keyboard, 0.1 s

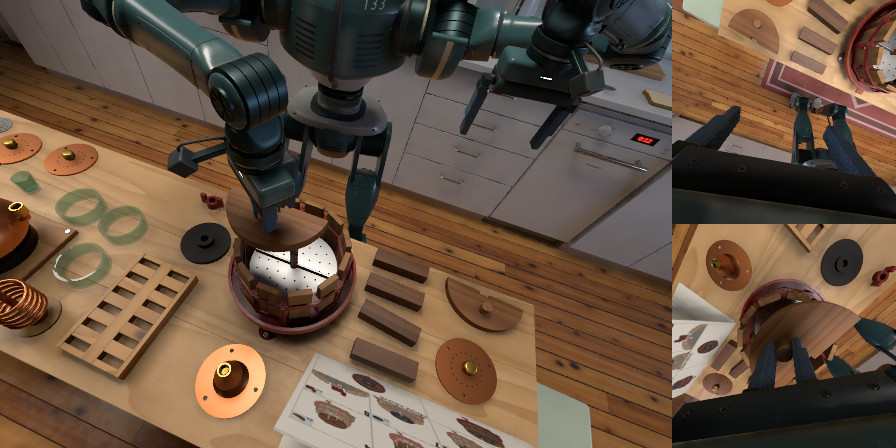R -68 391 296, 0 100 1, -55 -1 84, 21. L 309 294 431, 0 100 0, -98 0 18, 110. Base. Camera 653, 9 80 60, 99 -11 0

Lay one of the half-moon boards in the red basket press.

R> d8 f5 s6 x21
